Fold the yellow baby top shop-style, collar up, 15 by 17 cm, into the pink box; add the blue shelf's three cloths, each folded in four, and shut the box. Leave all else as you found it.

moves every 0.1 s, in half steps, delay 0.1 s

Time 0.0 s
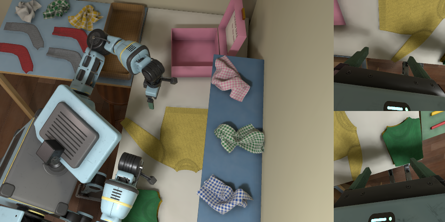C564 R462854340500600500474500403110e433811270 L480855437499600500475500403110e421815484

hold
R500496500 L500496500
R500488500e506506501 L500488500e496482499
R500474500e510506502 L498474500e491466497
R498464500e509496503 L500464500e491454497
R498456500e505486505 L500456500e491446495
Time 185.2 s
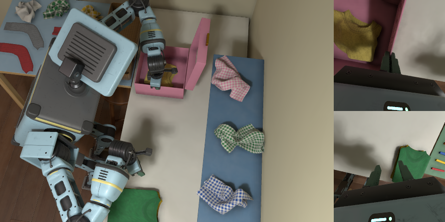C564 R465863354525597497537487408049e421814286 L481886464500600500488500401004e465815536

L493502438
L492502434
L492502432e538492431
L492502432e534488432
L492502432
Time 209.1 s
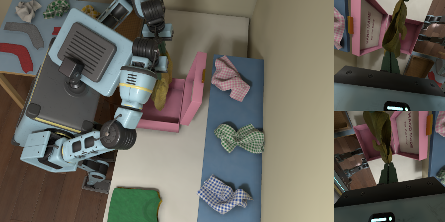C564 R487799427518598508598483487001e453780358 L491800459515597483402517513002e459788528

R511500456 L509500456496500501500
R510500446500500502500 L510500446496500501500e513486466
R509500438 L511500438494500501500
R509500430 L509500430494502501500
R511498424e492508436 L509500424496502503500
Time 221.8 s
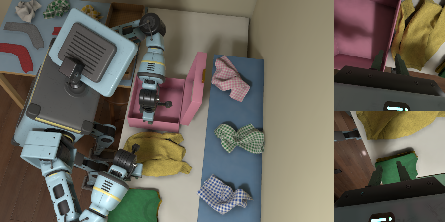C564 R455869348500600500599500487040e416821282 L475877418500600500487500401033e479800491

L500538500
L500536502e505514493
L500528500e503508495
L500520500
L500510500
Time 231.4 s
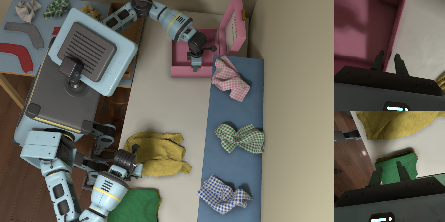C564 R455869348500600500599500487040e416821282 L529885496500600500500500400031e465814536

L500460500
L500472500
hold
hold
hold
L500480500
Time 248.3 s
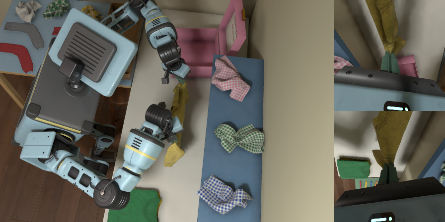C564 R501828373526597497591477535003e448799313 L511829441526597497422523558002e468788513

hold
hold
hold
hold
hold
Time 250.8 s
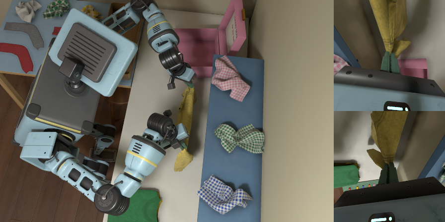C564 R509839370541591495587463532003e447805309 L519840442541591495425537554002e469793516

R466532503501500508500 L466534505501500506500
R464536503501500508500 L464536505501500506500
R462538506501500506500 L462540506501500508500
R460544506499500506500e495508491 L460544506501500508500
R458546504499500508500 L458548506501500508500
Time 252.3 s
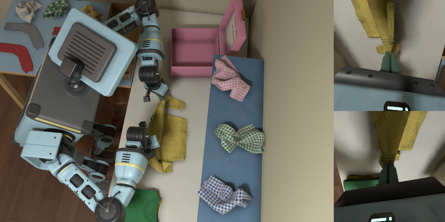C564 R476878374523597497593479532003e444822302 L485879446522597497419520555002e472807523

R458552506501500508500e500522498 L458552506501500508500
R460548506501500506500 L460548504501500508500
R462546504501500506500 L462548506501500508500
R464544503501500508500 L462544506501500508500
R466540505501500508500 L466538505501498506500
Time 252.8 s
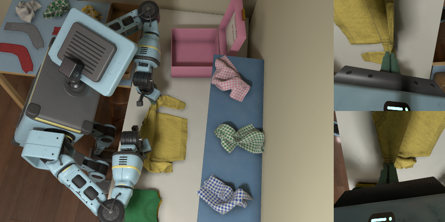C564 R465891376516599498594485531003e444829301 L475892448516599498418514556002e474814522

R466536505501500508500 L466536505501500506500
R468532505499500508500 L470532505501500508500
R472528504499500508500 L472528504501500508500
R476524504501500506500 L474524504501500508500
R476522502501500506500 L476520504501500506500
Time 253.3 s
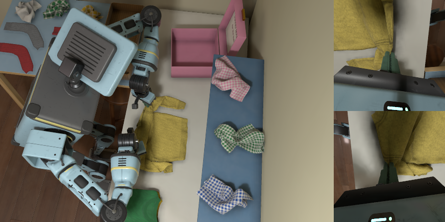C564 R458899377510599498594491532003e444834302 L467900449510599499417509556002e475819521

R476520502 L476518504501500504500
R476518504501500504500 L478516503501500504500e503506493
R480516503501500506500 L480516503501500506500
R482514503501500506500 L482514503501500506500
R484512502501500504500 L484512502501500506500
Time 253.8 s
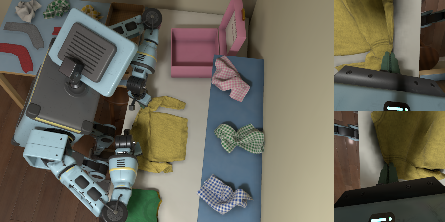C564 R451904378505600499595495532003e444839302 L461905450505600499417505556002e476823520

R488508502501500504500e500502498 L488508502
R494504499e500496498 L492504501
hold
R500500500
hold
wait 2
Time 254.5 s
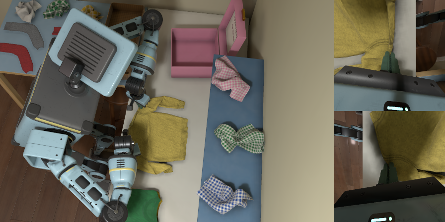C564 R450905378504600500595497532003e444839302 L459906450504600499417504556002e476824520

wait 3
R498500498500500500510 L498500502500500502510
R496500499500500500512 L496500503500500502513
R494500499 L494500503
R491500497500500500507 L494500503500500500507
R491500497 L495500505
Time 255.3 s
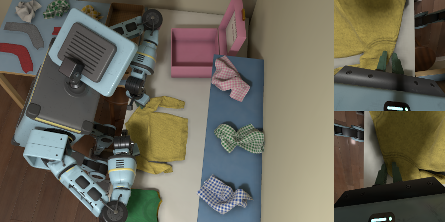C564 R448905378504600500595497532022e443839302 L458906450503600499417503556022e476824521

R493500497500502500508 L493500505500500500508
R493500497 L493500505
R491500497 L493500505
R490500498500498502500 L491500505500500502500
R490500498501498504500 L491500505
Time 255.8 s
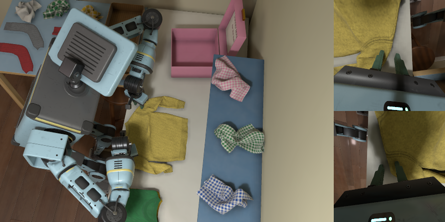C564 R446905377503600500595497531030e442839301 L456906452503600499417503556030e475824522

R491498497501500506500 L493498505501500504500
R493496497 L495496505501500506500
R498488498 L498488502
R500480498 L500480500
R502470500500500502500 L502470500
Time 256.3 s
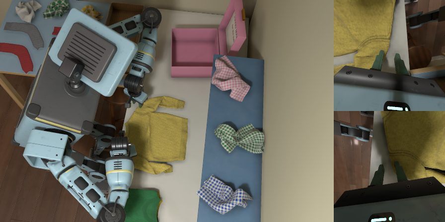C564 R445903376501600500595499531030e442838300 L455903453500600500417500556030e474823523

R504462499 L502464500
R506460499 L504462499
R506464499 L506464499
R512470500500504498500 L512470498500494498500e496474501
R518476501499508496500 L519474495499490496500
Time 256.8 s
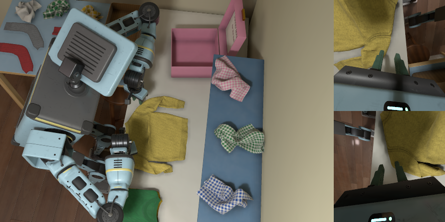C564 R447893376500600500595500530030e442832299 L457894452500600500416500554030e473816525

R529478502499510494500 L529476491499490494500
R539478502499512494500 L537478488499490494500
R549480503499512494500e509480507 L546480485499490494500
R555480502501510494500 L550480482499490494500
R557480501501510496500 L554480482497490494500
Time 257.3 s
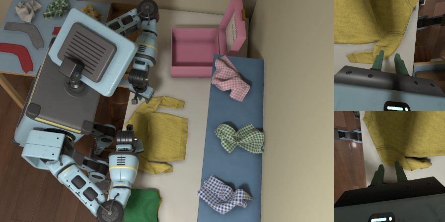C564 R458888377506600500598495521030e444828301 L467888449506600499411505546030e473813523

R559480503501510494500 L556480479497488494500e502482490
R557484505499510494500 L556482481499488496500e506486485
R557486503499510494500 L554484482499490494500e506492487
R553486502499512494500 L550486482497490494500e506496485
R547490503501512496500 L544488485499490494500e506494485
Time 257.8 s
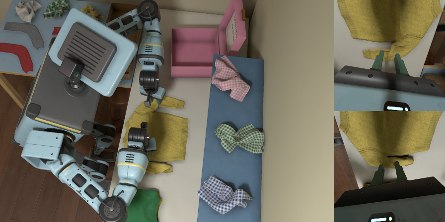C564 R473883377510599499599490511030e447825304 L482884444510599498408510537030e474810520

R539488502501510494500 L537488488499490494500
R528494500499510494500 L527492492497490494500
R516496500499506496500 L515494494497494496500
R504498501
L500500500
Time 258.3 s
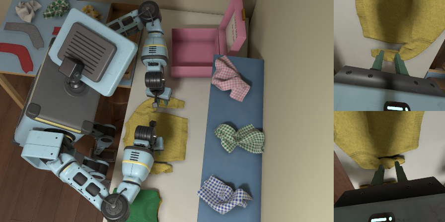C564 R479882378514599498599486504030e448825306 L488882442514599498406514530030e475809518

hold
R502502500 L502502500
R512506502500504498500 L511506492500496498500
R527512506501506496500 L522510484499494496500
R538516508501508494500 L533514479497492494500
R546518511501508494500 L539518476497492494500
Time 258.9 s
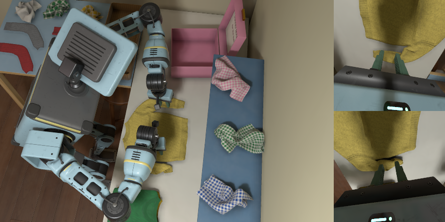C564 R484884379516599498599484500030e450826308 L492884439516599498405516527030e476811515

R550518512501508494500 L542520473497492494500
R552520512501508494500 L544520471497492494500e513508468
R552522512501506494500 L546520471497494494500
R553524514501506494500 L546522471497494494500
R551524514501508494500 L542524471497492494500
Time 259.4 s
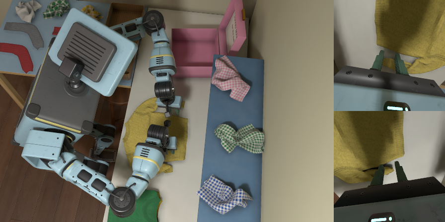C564 R498889382521598497597479493030e454830314 L504889432521598497404521520030e480814507

R547524515501508494500e516508526 L540524472497492494500
R540524512501508494500 L535524476497492494500
R534526511501508494500 L527526480497494494500
R528528514 L522530483499496496500
R523534515 L518536485e506514473
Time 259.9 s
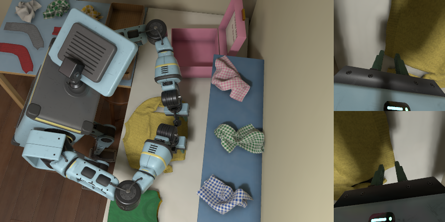C564 R509897386525597496596474487030e458833321 L513897426525597497404526513030e482820499

R519538515 L516540485
R516538512 L512540488
R512530510 L509534491
R511520506 L507522493
R507512503 L505512495
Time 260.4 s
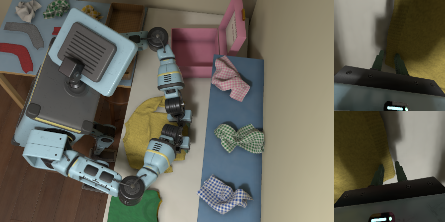C564 R513905389526597496596474487030e460838326 L516906423526597497404526513030e483825494

L504504499
R504504499 L506504499
R508504499 L510504500
R514504498 L514504500
R516504498 L518504497
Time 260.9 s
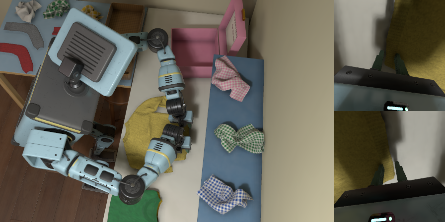C564 R515905389526597496596474487030e460838327 L518906422526597497404526513030e483825493

R518504497 L522504497
R522504497 L526504496
R524504496 L526504498
R524504496 L526504498
R522504497 L526504498
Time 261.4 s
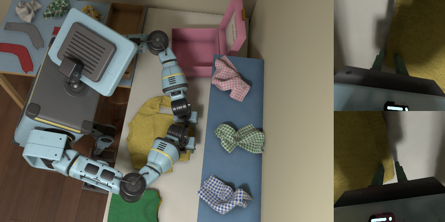C564 R520905388525597497596474487030e461838329 L524906422525597497404526513030e484827491

R520504497 L526504496
R517504495 L524504496
R516504496 L520504497
R512504498 L514504500
R508504499 L510502500
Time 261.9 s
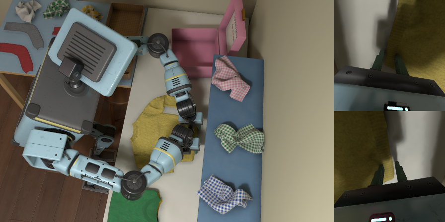C564 R524905387526597496596474487030e462839331 L529906421525597497404526513030e484828488

R504498499 L504498501
R500492498500498500500 L502492502500502500500
R495484493498490502500 L499484508500508500500e501484508
R490474485497482505500e498480484 L496476515502514502500
R482466476495478505500e491470471 L496466525504516501500
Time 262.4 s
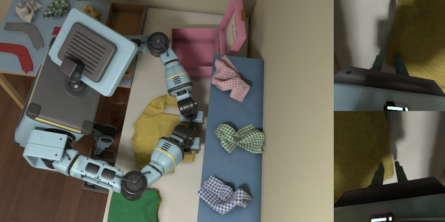C564 R524903386524597497597475492030e461838330 L530904422525597496405525517030e484827489

R475462469495478505500 L493460535507518503500
R470462462497478505500 L493458544507518503500
R467460458497478505500 L493458546505518503500
R465462459495478507500 L493458546504518501500
R470464462495476507500 L493462544504518501500
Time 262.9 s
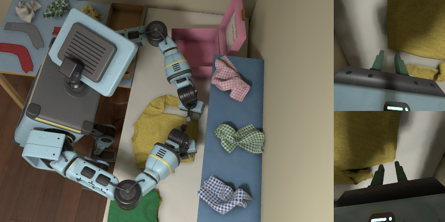C564 R516893377521598498597479513030e458831320 L528893432523597497409522534030e482820499

R475470469495476505500 L494470537505518503500
R480480477497480505500 L496478527505516503500
R490490487499488504500 L498488514504510501500
hold
R500500500
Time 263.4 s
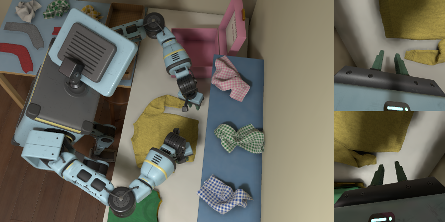C564 R511887371517599498594484530030e453827313 L527887440521598497414520546030e480816507

hold
R500500500500502500500
R498500498500514502500 L498500502498492502500
R495502497503528504500 L497502507497484507500e500498500
R495502495505536503500 L496504511497480507500
R495502493507536503500e497496496 L496502511497480507500
